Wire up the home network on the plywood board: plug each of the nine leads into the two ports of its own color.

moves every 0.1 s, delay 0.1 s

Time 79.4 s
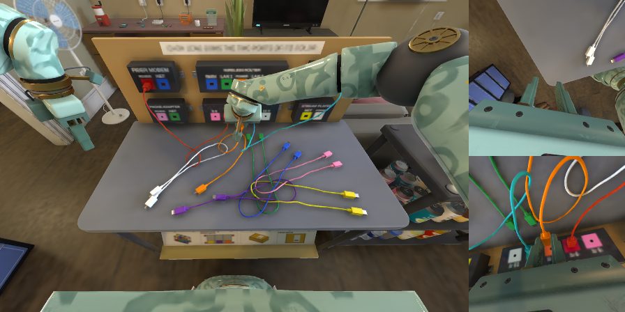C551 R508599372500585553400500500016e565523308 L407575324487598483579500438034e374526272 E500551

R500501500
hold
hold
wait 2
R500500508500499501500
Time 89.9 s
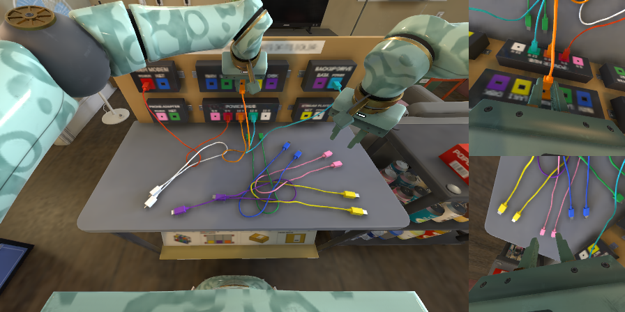C551 R572575327514598515427500569034e620506274 L509568378501587550400500501016e450519308 E500551

L500499515501500500500
L500499517503500500500
L500500519505500500500
L500500517
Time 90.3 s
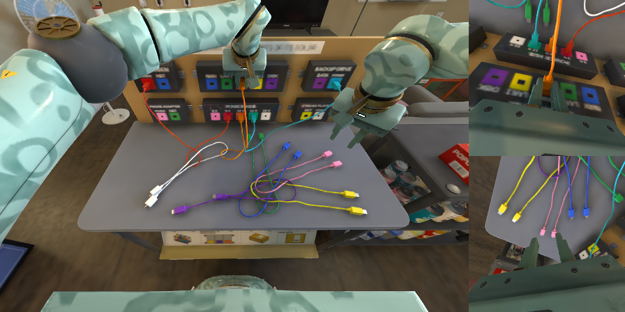C551 R572575327514598515427500569034e620506275 L510568383500587550400500501017e454521308 E500551

hold
hold
hold
L500501505501501500500
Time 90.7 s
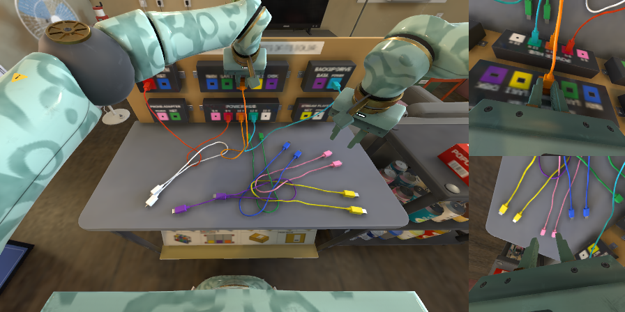C551 R572575327514598515427500569034e620506275 L510568385500586551400500501016e456522309 E500551

L500500499500501500500
L500500497
hold
hold
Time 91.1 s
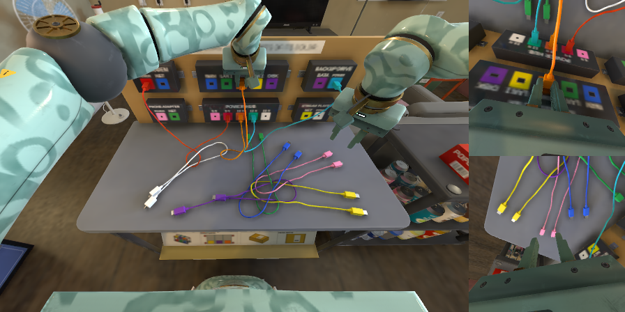C551 R572575327514598515427500569034e620506274 L509568383500586551400500501016e453520308 E500551

hold
L501500498499500500518
hold
L500500498
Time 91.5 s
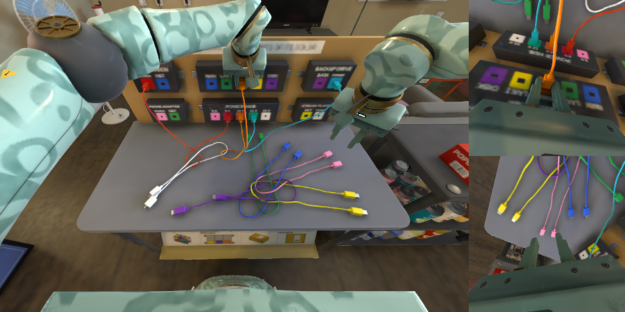C551 R572575327514598515427500569034e620506274 L510568383500586551400500501033e454520308 E500551

hold
hold
hold
hold
L500495489
